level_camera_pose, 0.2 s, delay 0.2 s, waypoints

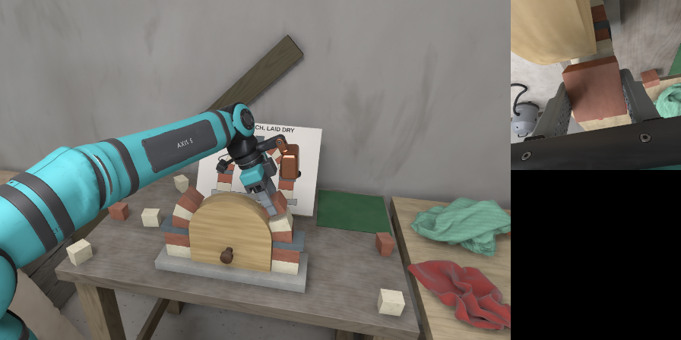R 54 472 700, 45 89 -8, 17 0 98, 50. Base. Camera 696, 1 48 88, 100 -2 0
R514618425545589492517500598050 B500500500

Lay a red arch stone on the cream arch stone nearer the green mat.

R514622425546589492517500598041
